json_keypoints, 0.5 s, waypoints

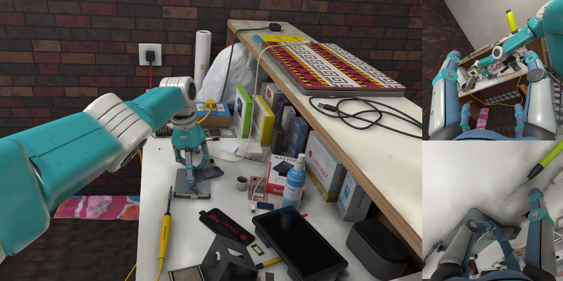R 587 -537 17, -5 -22 -97, -18 -96 22, 1, tips 0 -5 121, 79 0 121, 0 9 122, -77 0 122. L 339 61 345, 8 -99 -7, -95 -10 31, 126, tips 0 73 123, 73 0 123, 0 -73 123, -73 0 123. Camera -131 -443 528, 85 -16 -51, -14 -99 7
{"right": {"points": [593.5, -511.0, 133.6, 589.2, -527.2, 14.3, 585.3, -547.4, 19.0], "thumb": [0.0, -5.0, 120.7], "index": [79.2, 0.0, 120.6], "middle": [0.0, 9.5, 122.1], "ring": [-76.5, 0.0, 121.6]}, "left": {"points": [329.1, 180.3, 353.8, 269.9, 53.7, 367.9, 408.1, 68.3, 322.8], "thumb": [0.0, 72.7, 123.1], "index": [72.8, 0.0, 123.1], "middle": [0.0, -72.8, 123.1], "ring": [-72.8, 0.0, 123.1]}}

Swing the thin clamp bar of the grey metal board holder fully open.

{"right": {"points": [591.9, -509.4, 131.9, 588.3, -526.5, 12.8, 585.6, -545.8, 17.3], "thumb": [0.0, 17.4, 102.0], "index": [78.8, 0.0, 120.8], "middle": [0.0, -25.8, 88.9], "ring": [-75.7, 0.0, 122.0]}, "left": {"points": [329.0, 180.2, 353.8, 269.8, 53.7, 367.9, 408.0, 68.2, 322.9]}}
